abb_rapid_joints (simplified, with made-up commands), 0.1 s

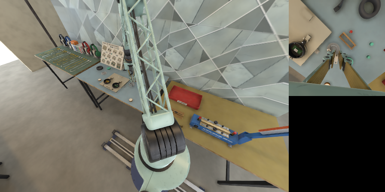R joints 44 47 103 -2 30 12, 588 -538 76, -2 0 -100, -80 -60 2, 15. Torso joints 205. Base. Camera 21 143 792, 34 -57 -75, -86 -52 0
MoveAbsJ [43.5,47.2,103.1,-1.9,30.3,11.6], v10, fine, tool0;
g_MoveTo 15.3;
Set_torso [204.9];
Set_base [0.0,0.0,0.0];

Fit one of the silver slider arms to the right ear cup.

MoveAbsJ [40.0,48.7,98.1,-0.1,33.2,29.3], v400, fine, tool0;
g_MoveTo 11.5;
Set_base [0.2,0.0,0.0];
